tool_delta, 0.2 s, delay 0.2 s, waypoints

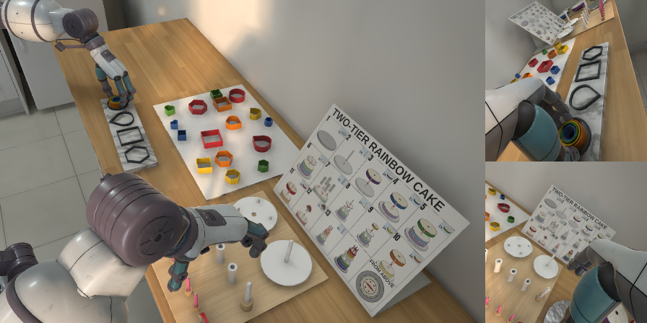R -14 583 352, 0 100 0, 84 0 54, 119, tips 21 -14 152, 30 130 154, 6 130 155. L -379 805 1107, 2 100 -2, -87 3 50, 40, tips 21 -27 153, 34 -90 155, 9 -85 153. Base. Camera 1711, 4 70 71, 100 -6 0

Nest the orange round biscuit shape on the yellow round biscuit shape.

R500500500t500500500i500500500 L500500501500500500501t500501500i500499500m500499500 B500500500
